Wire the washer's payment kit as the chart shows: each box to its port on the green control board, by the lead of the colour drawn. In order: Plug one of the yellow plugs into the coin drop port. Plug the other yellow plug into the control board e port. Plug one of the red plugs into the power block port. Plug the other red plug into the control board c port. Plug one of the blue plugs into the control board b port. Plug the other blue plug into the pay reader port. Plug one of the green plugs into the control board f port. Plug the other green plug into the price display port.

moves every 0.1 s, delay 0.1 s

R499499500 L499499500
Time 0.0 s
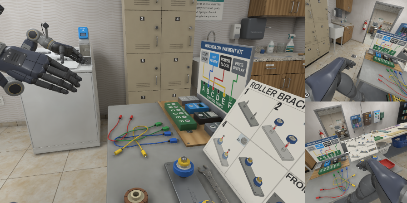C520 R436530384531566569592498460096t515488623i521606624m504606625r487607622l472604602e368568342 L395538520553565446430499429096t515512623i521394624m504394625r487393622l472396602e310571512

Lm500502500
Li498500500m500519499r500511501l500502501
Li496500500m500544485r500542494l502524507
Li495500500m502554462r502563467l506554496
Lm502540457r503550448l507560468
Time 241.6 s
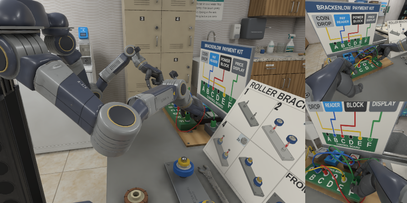C520 R540585446488582556598502518012t515528624i515565626m506544574r490541566l479539560e479548345 L505568488506582443401500490020t516477624i515429625m507456574r490459566l479461560e420579503

Rt500504500i500494500
Ri500495500
Rt500505499i500495498l500500499
R499500499t501513496i502487495m500500497r500500498l500500498
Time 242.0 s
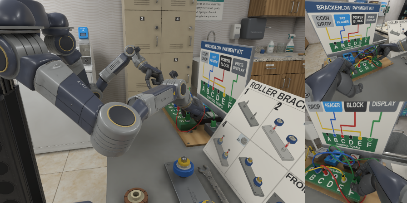C520 R540585446488582556598502518007t515530625i515561626m506544574r490541566l479539560e479548345 L505568488506582443401500490020t516477624i515429625m507456574r490459566l479461560e420579503

Rt502522492i504480491r500500497l500500497
Ri504480491m500500497r500500497l501500497
Rt502522492i504478491m500500497r500500497
Rm500500497r500500497l501501498
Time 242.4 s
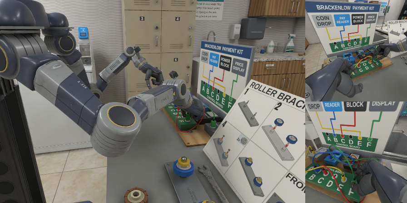C520 R540586446488582556598502518005t516532624i518560625m506544571r490541562l479539556e479548345 L505568488506582443401500490020t516477624i515429625m507456574r490459566l479461560e420579503

Rm500500497l500500498
Rm500500497r500500497l500500498
Rt505524491m500500497l500500498
Rt511521492i492481491m500500497r500501497l500501498
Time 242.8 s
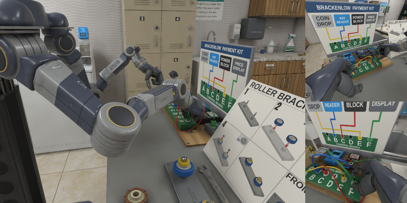C520 R540585446488582556598502518001t510534623i528556624m506544567r490540559l479539554e479548345 L505567488506582443401500490020t516477624i515429625m507456574r490459566l479461560e420579503

hold
Rt514520493i494478490m500501498l500501499
Ri499478490m500501498r499501499l500501499
Ri500479491
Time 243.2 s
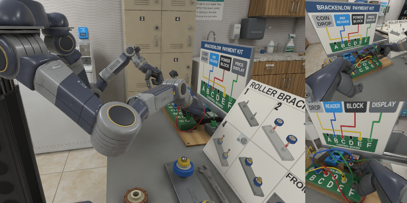C520 R540585447488582557598501518005t516531624i518559625m506545564r490541557l478541552e479548345 L505568488506582443401500490020t516477624i515429625m507456574r490459566l479461560e420579503

R498500499t505518494i502484494r500501499l500501499
R497498500t501515495i502487495r500501499
R498496500t497512496i502489496
R499494500t496510497i501490497
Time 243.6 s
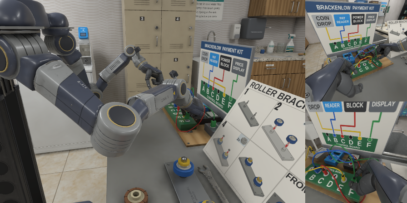C520 R540585446488582556598502518005t522532624i516560625m506545563r490543556l478542551e479548344 L505568488506582443401500490020t516477624i515429625m507456574r490459566l479461560e420579503

R499495500t496508498i501490497
R499495500i501491497
Rt499507498
R499498499
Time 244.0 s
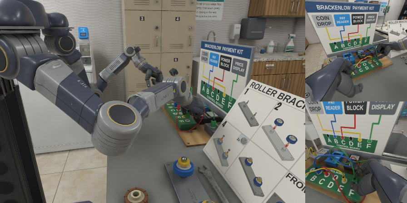C520 R540583446488582556598502518006t518531624i515561625m506545563r490543556l478542551e480547344 L505568488506582443401500490020t516477624i515429625m507456574r490459566l479461560e420579503

Ri501492498
hold
Rt500507498
Rm500500501r500500501l501500501
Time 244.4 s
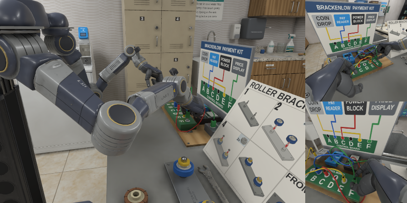C520 R540583446488582556598502518007t518531624i515561626m506545563r490543556l478542551e480547344 L505568488506582443401500490020t516477624i515429625m507456574r490459566l479461560e420579503

hold
R499500500500499500500t499507499
R499500500500498499500
R499500500500497498500
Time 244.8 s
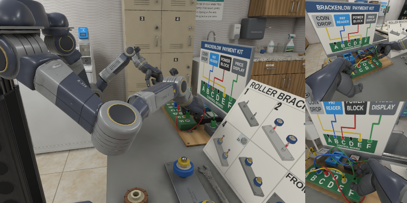C520 R540583446488582556598502519007t517531624i515561626m506545564r490543557l479542552e480547344 L505568488506582443401500490020t516477624i515429625m507456574r490459566l479461560e420579503

R499500500501496497500e500498498
R499500500501496497500
R499500500501496496500
R499501500501496496500
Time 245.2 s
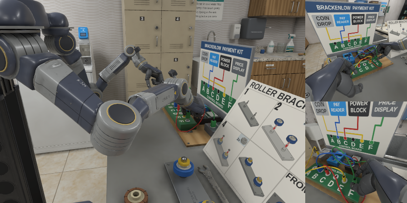C520 R540583446488582556597497525007t516531625i515561626m506545564r490543557l479542552e480546343 L505568488506582443401500490020t516477624i515429625m507456574r490459566l479461560e420579503

R499501500502496497500
R499500500502496497500
R500500500501496497500
hold
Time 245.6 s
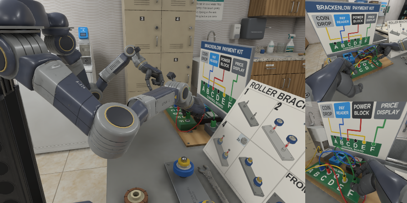C520 R540584447489581557595492531007t516531625i515561626m506545564r490543557l479542552e479547343 L505568488506582443401500490020t516477624i515429625m507456574r490459566l479461560e420579503

hold
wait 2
R499499500500501501500
R499500500500502503500
R499500500500503503500t499507498m500500501l500499500
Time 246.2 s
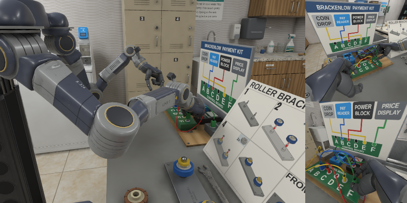C520 R540584447488581557595492531007t516531625i515561626m506545564r490543557l479542552e479547343 L505568488506582443401500490020t516477624i515429625m507456574r490459566l479461560e420579503

R499499500500503502500
R498499500500503502500
R499500500500502502500
R499500500500502502500
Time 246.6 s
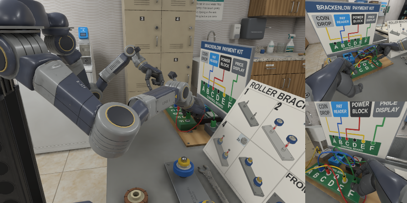C520 R540584447488581557596495527007t515531624i515561626m507545564r490543557l478541552e479548343 L505568488506582443401500490020t516477624i515429625m507456574r490459566l479461560e420579503

R499501499
R499502500
R499503499
R499503499
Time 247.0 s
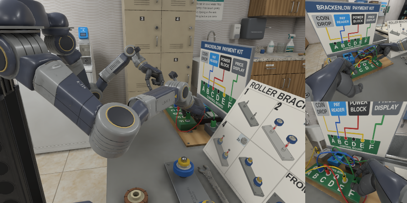C520 R540585447487581558597497525007t515531624i515560626m507545564r490543557l478541552e479548344 L505568488506582443401500490020t516477624i515429625m507456574r490459566l479461560e420579503

R499504499
R499505500
hold
R499502500
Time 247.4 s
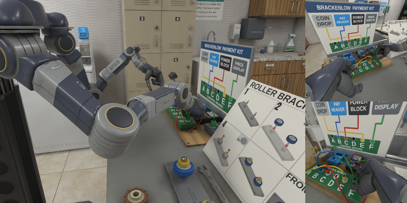C520 R540586447487581558597497525007t515531624i516560626m507545564r490543557l478541552e479548344 L505568488506582443401500490020t516477624i515429625m507456574r490459566l479461560e420579503

hold
hold
Rt500506498i501495498r500500501
R499500500t500505499i501496499m500500501l501500501
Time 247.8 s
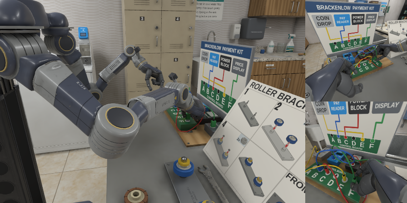C520 R540586447487581558597497525007t515531624i516560626m507545564r490543557l478541552e478549344 L505568488506582443401500490020t516477624i515429625m507456574r490459566l479461560e420579503

Rt499504499m500499502r500499502l501500502
R499499499t499503499i500497499m500499503r500499502l501499502
R499498499500502501500m500499503r500499502l500499502
R499497499500503501500i500497499m500500503r500499502l500499502
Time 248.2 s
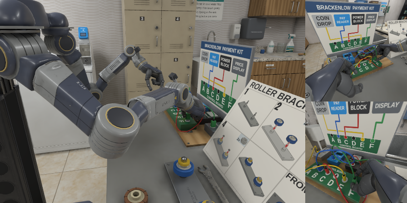C520 R540586447487581558597497525007t515530624i516561626m507544566r490542559l479541554e479548344 L505568488506582443401500490020t516477624i515429625m507456574r490459566l479461560e420579503

R499497500500504501500e502497500
R499497499t500503500m500500502r500500502l500500502e502497500
R499498499500502500500
hold
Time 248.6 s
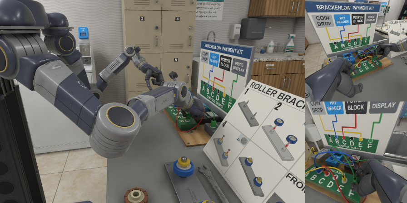C520 R540585447489581558598499521007t514530624i515561625m507544569r490541561l478540556e479548344 L505568488506582443401500490020t516477624i515429625m507456574r490459566l479461560e420579503

Rt501503499
Rm500500501
Rt501505499i501496499r500499501
R498499500499501501500t501510498i501491498r500499500
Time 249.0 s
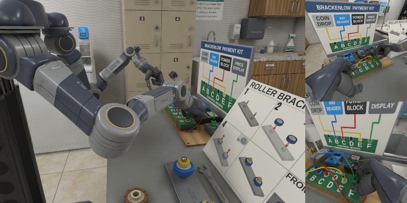C520 R540585447489580558598499520007t515530624i515561625m507543570r490541562l478540557e479548344 L505568488506582443401500490020t516477624i515429625m507456574r490459566l479461560e420579503

R498498500499502501500t501515496i502486496m500500497r500501498l501500498
R499498500499503501500t502516495i503484494r500500497l501501498
R499499500499503502500t502516495i503483494m500500497r500500497l501501498
R499498500499503502500m500500497r500500497l500501498
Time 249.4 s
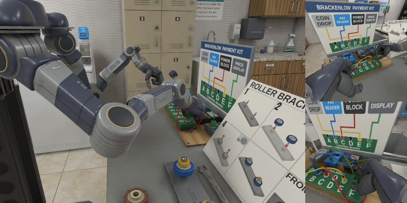C520 R540585447490581558599501517005t515531624i516560626m507543568r490541561l479540555e479548344 L505568488506582443401500490020t516477624i515429625m507456574r490459566l479461560e420579503

R499498499499503501500t502517495m500500497l500500498
R499498499499503501500m500500497r500501498l500500498
R499499500499503502500
R499499500m500501498r499501498l500501498
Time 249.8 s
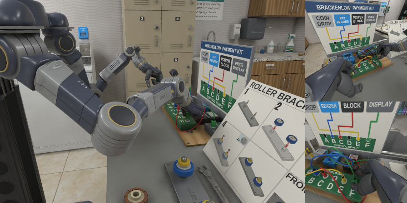C520 R540584447490582557599503512005t515531624i516560625m507543565r490541558l479541553e480548345 L505568488506582443401500490020t516477624i515429625m507456574r490459566l479461560e420579503

hold
hold
hold
R498500500502501499500
R498501500504502499500
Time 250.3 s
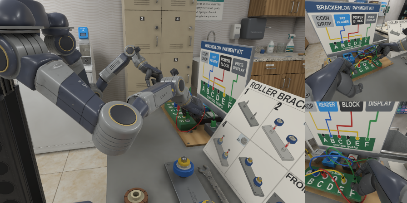C520 R540584447490582557599505511006t515531624i516560626m507544563r490542556l478542551e480548346 L505568488506582443401500490020t516477624i515429625m507456574r490459566l479461560e420579503

R498502500504502500500
R498502500504501500500
R498503499
R499503499
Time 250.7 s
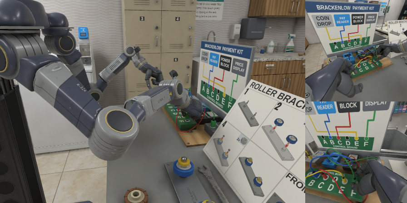C520 R540585447492578561600503509006t515531624i516560626m507544563r490542556l478542551e477551345 L505568488506582443401500490020t516477624i515429625m507456574r490459566l479461560e420579503

R499503500
R498504500
R498504500
R499505500
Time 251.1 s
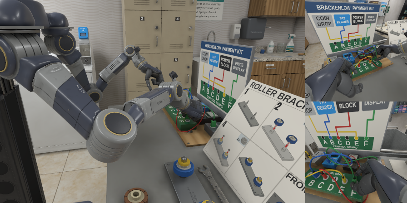C520 R540586447492578562600503509005t516532624i516560626m507544563r490542556l478542551e477552345 L505567488506582443401500490020t516477624i515429625m507456574r490459566l479461560e420579503

hold
hold
hold
hold
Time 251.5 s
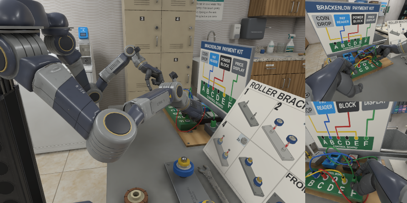C520 R540586447492578562600503509005t517532624i516560626m507544563r490542556l478542551e477552345 L505568488506582443401500490020t516477624i515429625m507456574r490459566l479461560e420579503

R498503499
R498502499
R499501499499499500500
R499501499499497500500
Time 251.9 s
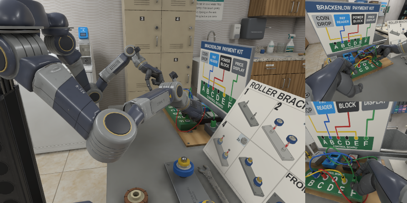C520 R540586447492578562600503509005t517532624i516560626m507544563r490542556l478542551e477552345 L505568488506582443401500490020t516477624i515429625m507456574r490459566l479461560e420579503

R499502499500496500500
R499502499500496500500
R499503499499497500500t499516495m500501500r500501500e503494499
R499504499499498501500
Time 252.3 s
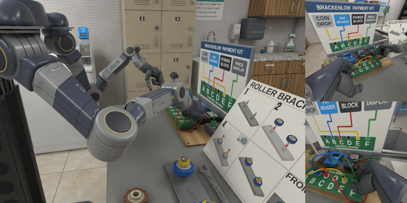C520 R540586447489578562599502514005t517532624i516560626m507545563r490542556l478542551e477551344 L505567488506582443401500490020t516477624i515429625m507456574r490459566l479461560e420579503

R498505499500498501500
R498506499500498500500
R498506499
hold
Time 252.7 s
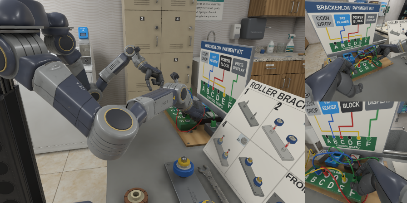C520 R540586447488578562599502517006t517532624i516560626m507545563r490543556l478542551e478549344 L505567488506582443401500490020t516477624i515429625m507456574r490459566l479461560e420579502

hold
R498503499
R498500499t497516495
R499499500499499500500
R499498500
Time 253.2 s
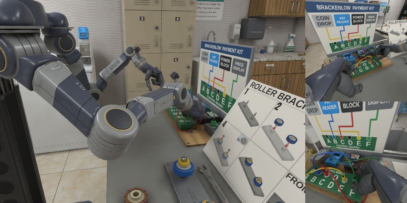C520 R540586447487578561598503517006t516532624i516560626m507545563r490543556l478542551e478549344 L505568488506582443401500490020t516477624i515429625m507456574r490459566l479461560e420579503

R499498500498499499500
R499498500498498498500
R499499500499498497500
R499499499499498497500
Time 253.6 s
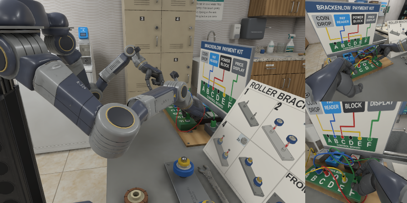C520 R540585447487580559598502519006t513532624i516560626m507545563r490543556l478542551e479548344 L505568488506582443401500490020t516477624i515429625m507456574r490459566l479461560e420579503

Rt503516495
hold
hold
R498500500498502500500
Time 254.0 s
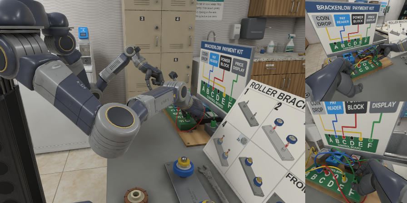C520 R540585447488580558598499521006t513532624i516560626m507545563r490543556l478542551e479548344 L505568488506582443401500490020t516477624i515429625m507456574r490459566l479461560e420579503

R498500501497504499500
R498501501497503499500
R498502500
R498503500
